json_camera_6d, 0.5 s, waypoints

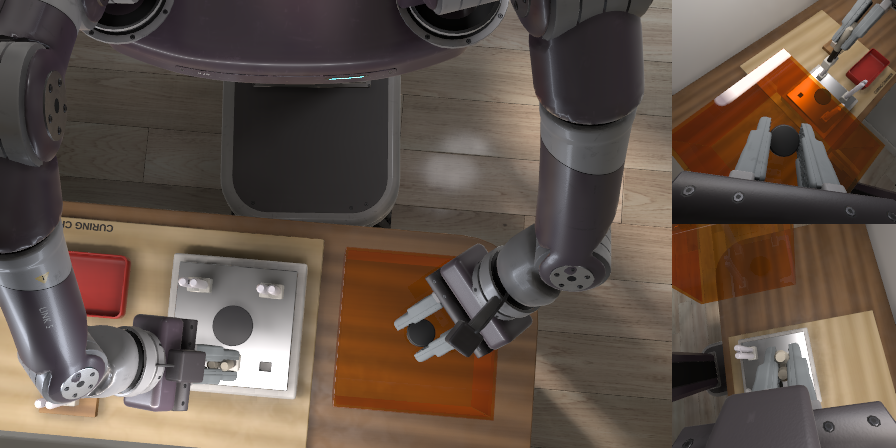R -129 159 1000, 56 15 82, -10 99 -12, 12. L 90 117 943, -54 44 72, -54 -83 10, 29. Base. Camera 1288, 0 -11 -99
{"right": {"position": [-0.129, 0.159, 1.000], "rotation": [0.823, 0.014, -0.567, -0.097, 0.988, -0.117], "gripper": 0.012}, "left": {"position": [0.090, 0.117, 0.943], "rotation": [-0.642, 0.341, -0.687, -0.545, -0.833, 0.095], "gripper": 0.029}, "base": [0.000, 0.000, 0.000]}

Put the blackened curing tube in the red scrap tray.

{"right": {"position": [-0.263, 0.109, 1.025], "rotation": [0.899, 0.034, -0.437, -0.093, 0.989, -0.115], "gripper": 0.010}, "left": {"position": [0.089, 0.117, 0.942], "rotation": [-0.642, 0.341, -0.687, -0.545, -0.833, 0.096], "gripper": 0.000}, "base": [0.000, 0.000, 0.000]}
